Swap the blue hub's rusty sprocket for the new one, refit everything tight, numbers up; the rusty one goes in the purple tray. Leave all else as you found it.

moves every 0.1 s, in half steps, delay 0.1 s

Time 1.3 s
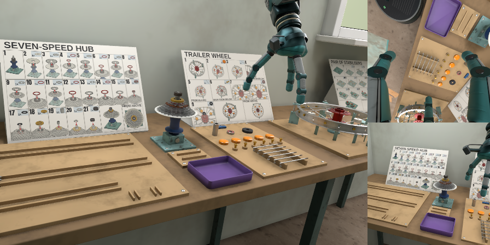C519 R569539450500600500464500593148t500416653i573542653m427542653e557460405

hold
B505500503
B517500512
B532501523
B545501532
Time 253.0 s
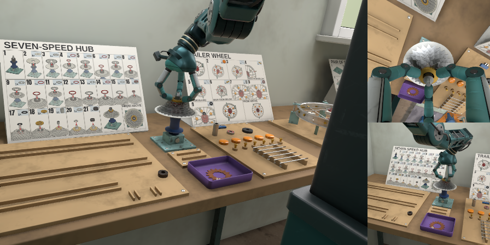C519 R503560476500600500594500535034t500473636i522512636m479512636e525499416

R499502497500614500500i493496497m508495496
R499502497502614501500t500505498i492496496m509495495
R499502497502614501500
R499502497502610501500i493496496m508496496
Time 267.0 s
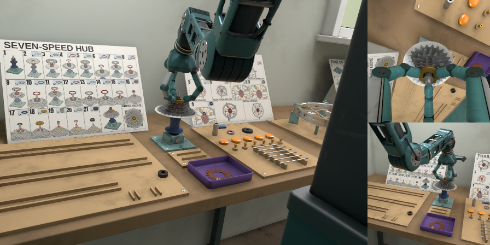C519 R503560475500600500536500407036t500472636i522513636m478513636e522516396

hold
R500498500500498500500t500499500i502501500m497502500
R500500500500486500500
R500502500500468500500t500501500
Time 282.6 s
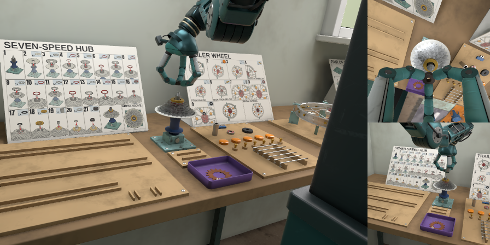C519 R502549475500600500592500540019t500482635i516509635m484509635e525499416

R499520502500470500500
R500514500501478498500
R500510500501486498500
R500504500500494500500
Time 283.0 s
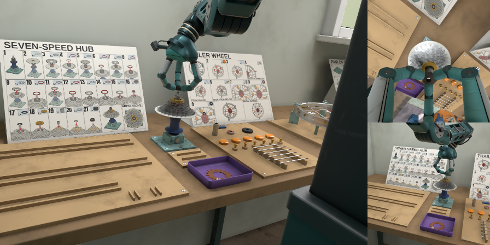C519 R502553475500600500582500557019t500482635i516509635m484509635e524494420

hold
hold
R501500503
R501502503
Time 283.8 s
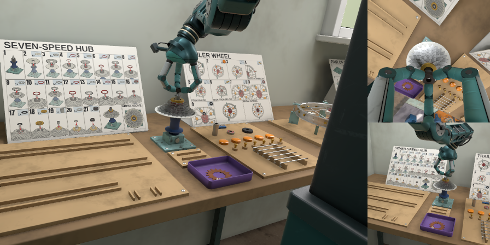C519 R503554476500600500581500558019t500482635i516509635m484509635e524493421

R500508500
R500510500500502500500
R499504502500520500500
R498500499500542500500
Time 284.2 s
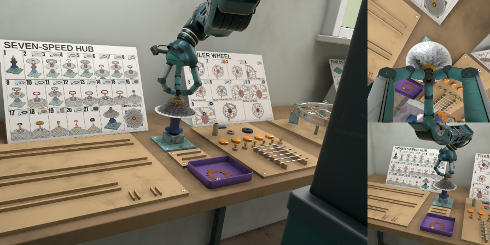C519 R503556476500600500583500556019t500482635i515509635m484509635e524493421

R500498500500568500500i492495495m508494495
R500500500500586500500m508494494
R498500499500596500500m508494494
R498500499502598501500m508494494
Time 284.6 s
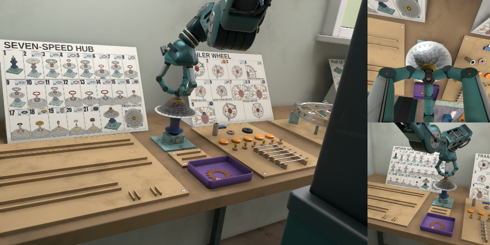C519 R503556476500600500600500506019t500482635i515509635m484509635e526502413

R498500499500598500500i492495494m508494494
R498500499500598500500i492495494m508494494
R498500499500598500500i492495494m508493494
R496498498501594498500i492495494m508493494
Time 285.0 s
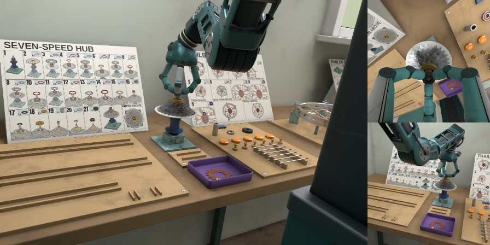C519 R503556476500600500578500438019t500482635i515509635m484509635e525512402

R496498500501576498500i492495494m508493494
R497498501502556501500i492494494m508494494
R497498501502530501500i492494494m508494494
R497498501501510498500i492494494m508494494
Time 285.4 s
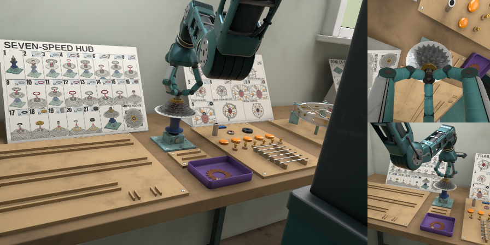C519 R503556476499600500538501407019t500482635i516509635m484509635e522515397

Ri492494494m508494494
Ri492494494m508493494
Rt500503499i494496496m506495496
Rt500501500i498498499m502498499
Rt500499500i501500500m499500500
Rm499501500
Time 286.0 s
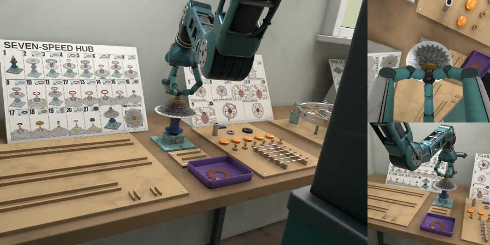C519 R503556476499600501536501407020t500482636i516509636m484509636e522516396

R497500501498500499500t500498499i501501499m498501499
Rt500497499i502501499
Rt500497500m498501500
hold
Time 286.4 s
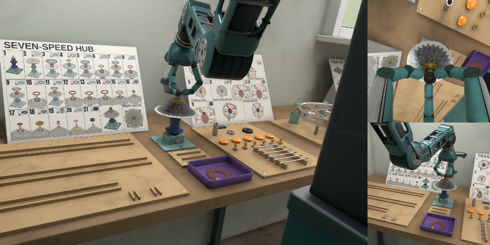C519 R502556476500600500536501407026t500479635i519511635m482510635e522515397

R501502498500496500500
R502502496500484500500
R504502497498464499500
R504502497498432499500t500499501i500500501
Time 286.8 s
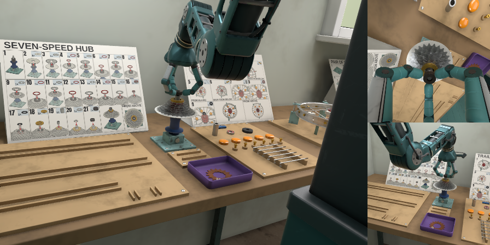C519 R502556476500600500541501409027t500478636i519511635m481511635e522515397

R503500499500404500500i501500501m499501501
R502500501500392500500
R501500503500388500500
R499498502499388502500
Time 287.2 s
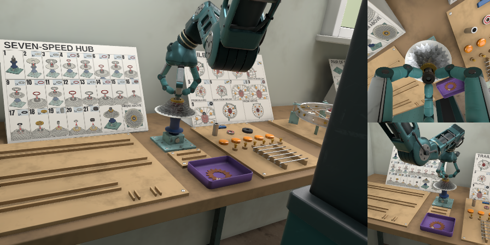C519 R503556475501600500592499460029t500477637i520511636m480511636e525512402

R499498502499388502500
R501500503500388500500
R499500502500392500500t500503500i498499500m502499500
R498498499499412502500t500505500i496498500m504498500
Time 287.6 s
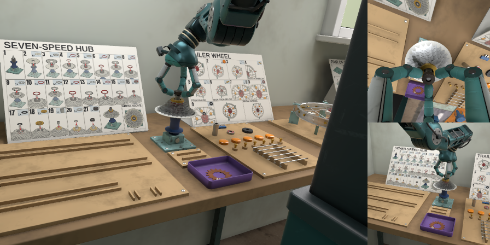C519 R503557476501600500591499541029t500477637i520511636m480511636e525500415

R500498500499432502500t500505500
R500498500500440500500i496498500m504498500
R500498500500452500500t500501498i498499498m502499498
R500500500500494500500t500504496i494497495m506497495
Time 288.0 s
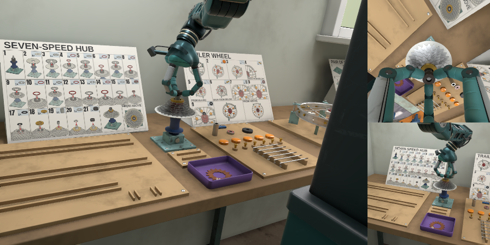C519 R503556476500600500559500581021t500481637i517510637m483510637e522486425

R500500500498542499500t500506495i491495493m508495493
R500500500501576498500t500505497i493496496m507496496
R500498500501598498500
R500498500502610501500t500505497i493496496m507496496
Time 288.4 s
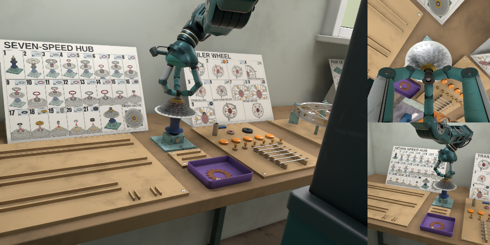C519 R503557476501600500583499556019t500482635i515509635m485509635e523492421

R500498500501612503500t500506497m508495495
R498498499499612502500
R498498499500612500500
R498498499500612500500
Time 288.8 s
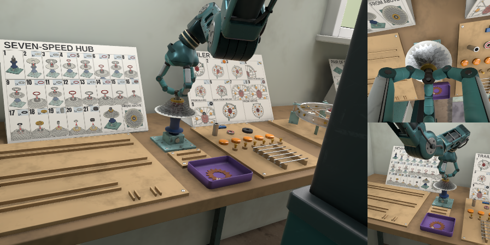C519 R503556476500600499597500476019t500482636i515509635m485509635e526507408

R500498500502610501500t500505496m507496495
R500498500503602499500t500502499i497498498m503498498
R500498500501586498500t500499500i500500501m500500501
R500498500500534500500i501501500m499501500
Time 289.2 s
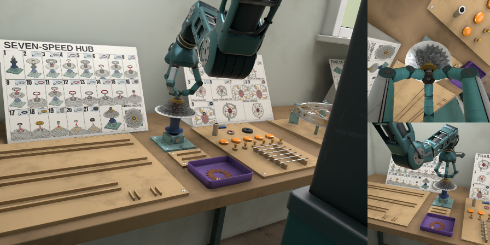C519 R503556475500600500552500415020t500482636i515509636m484509636e524515398

R500500500500470500500t500499499i501501499m499501499
R500502500498424499500t500498500i502501499m498501499
R500500500500398500500t500497500i502501500m497501500
R500500500500388500500t500497500i502501500m498501500
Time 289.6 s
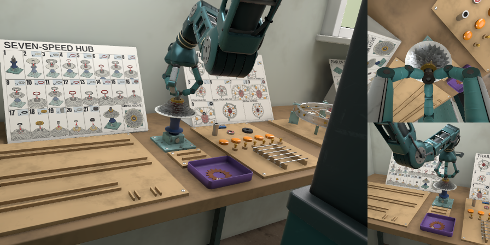C519 R503556476501600500573499432024t500479636i518510636m482510636e524514399

R500500500499388502500
R500500500499388502500t500499500i501501500
R500500500500388500500t500502501i500500501m500500501
R500500500500388500500t500505501i497498501m503498501
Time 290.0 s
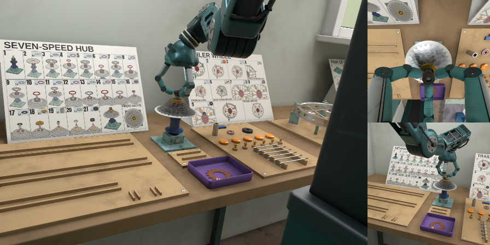C519 R503556475500600500600500498028t500477636i519511636m481511636e526506410

R499498502498390499500
R497498501497402501500t500504500i496498500m504498500
R498498499499420502500t500501498i497498498m502499498
R501498498500456500500t500504496i494497495m506497495
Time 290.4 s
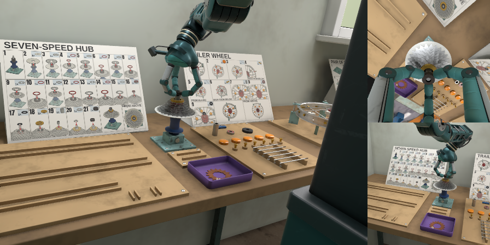C519 R503556476500600500566500575021t500481637i516509637m483510637e523489423

R500498500500510500500t500507495i491495493m509495493
R500498500500556500500t500506496
R502498501500586500500t500507497m509494495
R503498499500604500500i492495495
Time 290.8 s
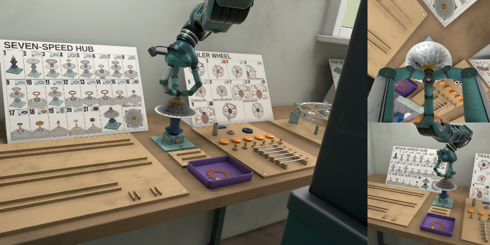C519 R503557476500600500576500564019t500482635i515509635m484509635e523489423

R501498498500612500500
R501498498500614500500
R501498498502612501500
R501498498502612501500
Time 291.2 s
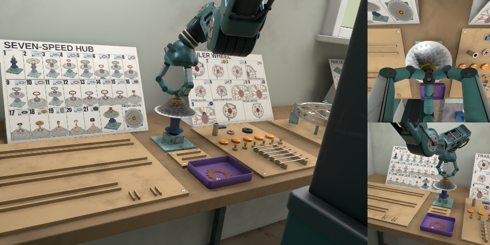C519 R503556476501600499599499488019t500482636i515509636m485509636e526505410

R501498498502612501500
R501498498503610499500t500505497i494496496m507496496
R501498498503598499500t500501499i498499499m502499499
R501498498503576499500t500499500i501500500m499500500
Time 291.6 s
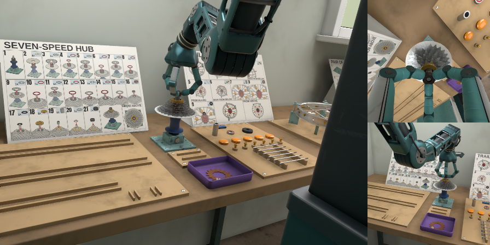C519 R503556476500600499560500420019t500482636i515509636m484509636e524514399

R499498497501544498500t500499500i501501500
Rt500498499i502501499m499501499
R500502500t500498499i502501499m498501499
Rt500497500i503502500m497502500
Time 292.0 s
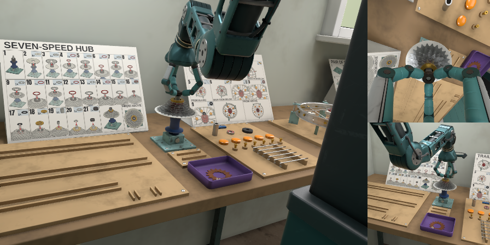C519 R503556475500600500536500407024t500480636i518510636m483510636e522515397

R500500500i502501500
R500500500500496500500
R501500498500482500500i501500500
R501502498500462500500
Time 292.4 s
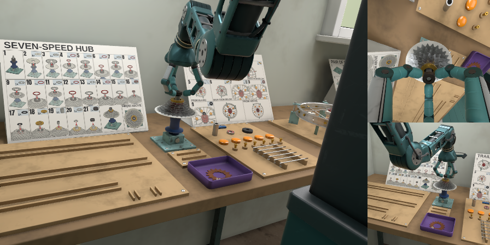C519 R503556476500600500539500408029t500477636i520511636m481511636e522515397

R500502500500430500500
R502500501500402500500
R502498501500390500500
R501500503499388502500
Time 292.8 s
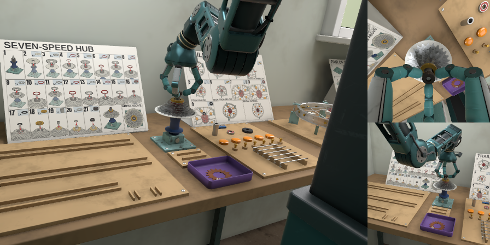C519 R503557475501600500583499444029t500477636i520512636m480511636e524513400

R501500503499388502500
R499498502499388502500t500504500i498499500m503499500
R500498500500390500500t500505500i496498500m504498500
R500498500500390500500t500505500m504498500
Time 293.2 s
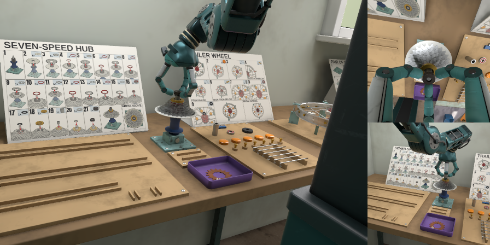C519 R503557475500600500597500524026t500479636i519511636m482511636e526503412

R499500502500398500500t500499500i496498500m503498500
R500498500500418500500t500501499i498499499m502499499
R498498499500478500500t500504497i495497497m505497496
R498500499498540499500t500507495i491495493m509495493
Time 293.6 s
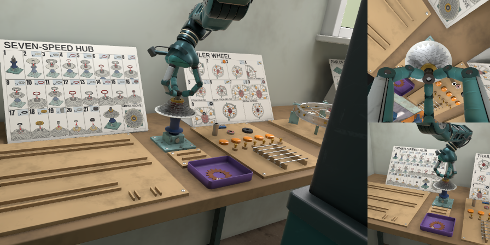C519 R503556476500600501563500578022t500481636i517510636m484509636e522488424

R500500500500584500500t500505497i493496495m508496495
R500498500500604500500t500503498i495497496m506497496
R498498499502610501500t500504498i495497497m507496496
R498498499502612501500t500505497i493496496m508496495
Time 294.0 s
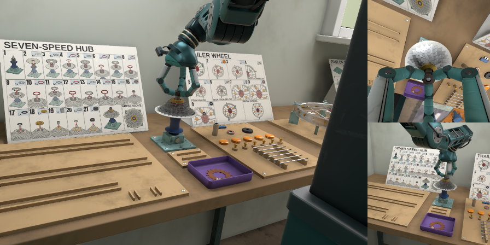C519 R503557476501600500597499526019t500482635i515509635m485509635e525499416

R500498500500612500500i493496495
R500498500500612500500
R498498499502612501500m508495494
R498498499502608501500t500504498i495497497m506497496
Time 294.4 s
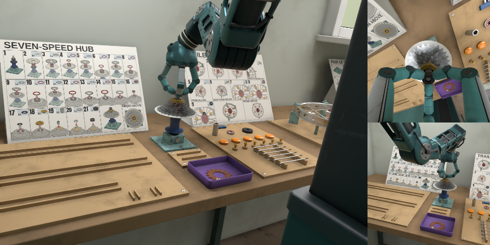C519 R503557475500600499584499446019t500482635i515509635m485509635e525511403

R500498500502592501500t500501499i498499499m502499499
R500498500500562500500t500499500i501500500m499500500
R500498500500506500500t500498500i501501500m499501500
R500500500500454500500t500498500i502501500m499501500
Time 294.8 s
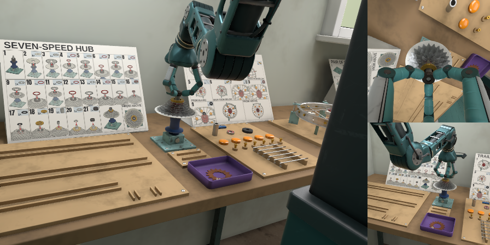C519 R503556475499600500542500409022t500481636i517510636m483510636e522515397

R501502498499416497500t500497499i502501499m498501499
R501502498498396499500t500498500
R500500500499388502500
R499500502499388502500m499501500
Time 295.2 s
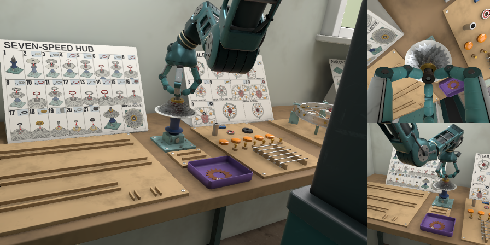C519 R503557475501600500588499453026t500478635i518511635m482511635e525512401

R499500502500388500500t500499501i501501501m498501501
R500498500500388500500t500504501i499499501m502499501
R500498500499390502500t500505500i497498501m503498501
R499498502499394502500t500505500
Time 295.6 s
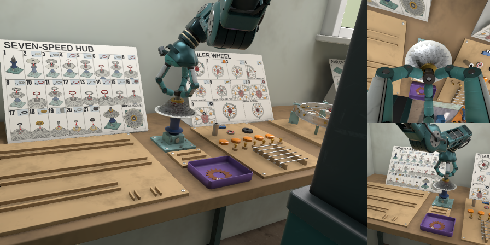C519 R503557475501600501594499534026t500479636i519511636m482511636e525502414

R499498502500408500500t500499500i499500500m501500500
R498500499498438499500t500502498i497498497m503498497
R501500498498494499500t500506496i493496495m507496495
R501498498500546500500t500506496i493496495m507496495
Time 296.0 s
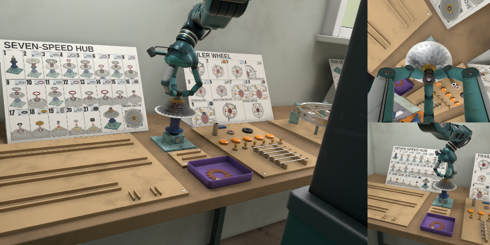C519 R503557476500600500562500578021t500481636i516509635m484509636e522486425

R503498499500584500500t500503498i496497498m505497497
R503498499500604500500t500504498i495497497m506496496
R501498498500612500500t500505497i494496496m507496495
R501498498502614501500t500506496i493496495m508495494
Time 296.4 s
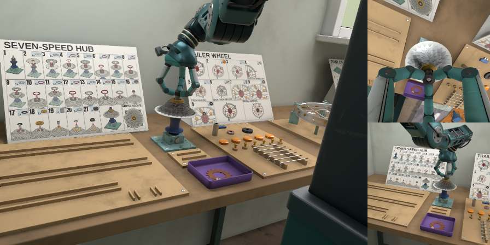C519 R503557476501600500596499526020t500482636i516509635m484509635e525499416

R501500498502614501500
R501498498502614501500
R502498496502614501500t500505497i493496496m508495495
R500498496502608501500t500504498i495497497m506497496
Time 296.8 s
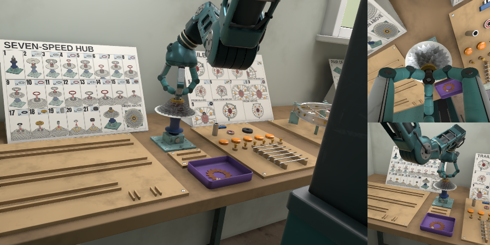C519 R503557476501600499584499446019t500482635i516509635m484509635e525511404

R499498497502594501500t500501499i498499499m502499499
R499498497502564501500t500499500i501500500m499500500
R499498497502508501500t500499500i501501500m499501500
R499498497503456499500t500498500i502501500m498501500
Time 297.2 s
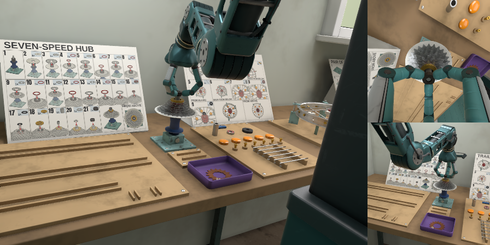C519 R503557476500600499543500410022t500481636i517510635m483510636e522515397

R501500498501418498500t500498499i502501499
R500500500500396500500i502501500m498501500
R501500503499390502500
R501500503499388502500t500499501m499501500
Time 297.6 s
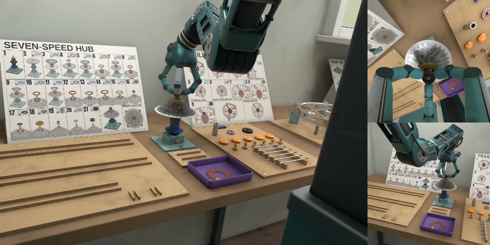C519 R503557475501600500583499444026t500479635i518511635m482510636e525513401

R501498503500388500500
R501498503500388500500t500503501i499499501m502499501
R499498502499388502500t500505501i497498502m504498501
R498498499499392502500i497498501
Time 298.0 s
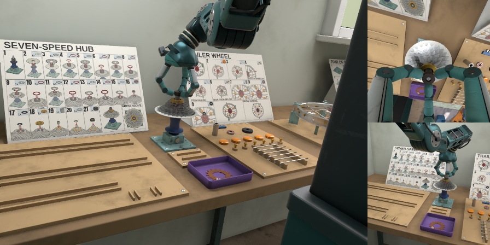C519 R503557475501600500594499534025t500480636i518511636m482511636e526502414

R498498499500410500500t500500499i500500499m500500499
R500500500500438500500t500502497i497498497m503498497
R500500500500492500500t500505496i493496494m508496494
R500498500500546500500i492495495
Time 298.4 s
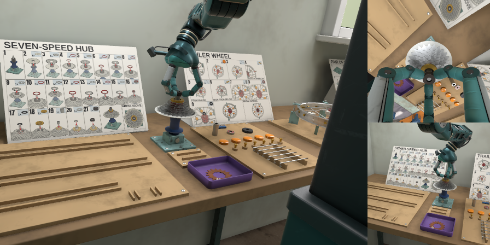C519 R503557475500600500562500578021t500482635i517510636m484509636e522487425

R500498500500584500500t500503498i495497497m506497496
R500498500500604500500m505497497
R500498500500612500500t500504498i494497497m506496496
R500498500500612500500t500505497i493496495m507496495
